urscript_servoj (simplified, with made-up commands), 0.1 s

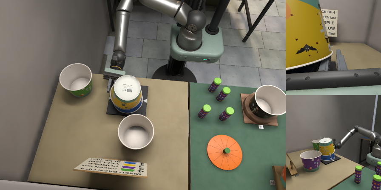R joints -70 -74 -120 113 95 38 -9, 462 -424 87, 100 -6 7, -7 -99 14, 13. Torso joints 451. Base. Camera 925 -237 1011, -44 -2 -90, -8 100 2
servoj([-1.2134, -1.2879, -2.0990, 1.9790, 1.6647, 0.6559, -0.1520])
rq_move(224)
set_torso([0.451])
set_base([0.000, 0.000, 0.0000])

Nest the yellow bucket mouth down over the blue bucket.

servoj([-1.2273, -1.2607, -2.1166, 1.9559, 1.5903, 0.6400, -0.0745])
